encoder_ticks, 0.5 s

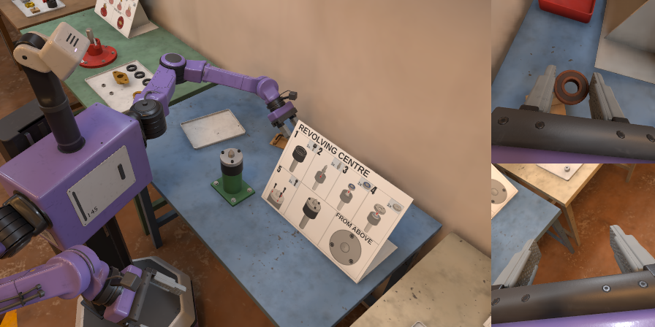R joints 144 68 58 125 74 59 18, 528 -186 1103, 68 34 -64, 45 -89 0, 94. L joints 91 122 78 99 115 49 -68, 390 630 893, 75 -16 -64, -20 -98 0, 46. Torso joints 684. Base. Camera 852 -402 1883, -39 59 -71, 84 54 -1
3682,2819,2703,3466,2892,2720,2254,94,3082,3433,2939,3172,3357,2607,1269,46,684,0,0,2048

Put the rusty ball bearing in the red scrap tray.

3678,2814,2705,3464,2896,2714,2253,94,3086,3425,2935,3162,3355,2603,1275,36,684,0,0,2048
